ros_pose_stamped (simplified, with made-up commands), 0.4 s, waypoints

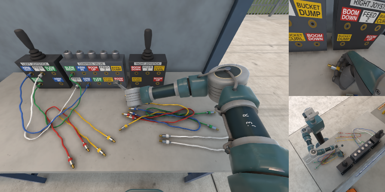R 588 87 4, 19 42 -89, 89 -46 -3, 1, tips 17 35 106, 19 59 108, 6 44 70, -10 40 62, -21 40 56. Base. Head 0 47. Camera 134 -2 522, 68 0 -73, 0 -100 0
pose: {position: {x: 0.5877, y: 0.0872, z: 0.0043}, orientation: {x: -0.831, y: -0.503, z: -0.197, w: 0.136}}
gripper: {position: 0.0015}
thumb: {thumb_x: 0.0174, thumb_y: 0.0347, thumb_z: 0.1057}
index: {index_x: 0.0185, index_y: 0.0586, index_z: 0.1077}
middle: {middle_x: 0.0059, middle_y: 0.0438, middle_z: 0.0702}
ring: {ring_x: -0.0098, ring_y: 0.0404, ring_z: 0.0618}
little: {little_x: -0.0209, little_y: 0.0395, little_z: 0.0560}
base: {forward: 0.0000, left: 0.0000, turn_left: 0.000}
head: {pan: 0.000, tilt: 0.821}

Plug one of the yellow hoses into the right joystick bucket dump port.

pose: {position: {x: 0.5897, y: 0.0776, z: 0.0250}, orientation: {x: -0.882, y: -0.404, z: -0.196, w: 0.143}}
gripper: {position: 0.0000}
thumb: {thumb_x: 0.0213, thumb_y: 0.0619, thumb_z: 0.0858}
index: {index_x: 0.0246, index_y: 0.0326, index_z: 0.0865}
middle: {middle_x: 0.0059, middle_y: 0.0438, middle_z: 0.0657}
ring: {ring_x: -0.0098, ring_y: 0.0409, ring_z: 0.0576}
little: {little_x: -0.0209, little_y: 0.0398, little_z: 0.0536}
base: {forward: 0.0000, left: -0.0001, turn_left: 0.000}
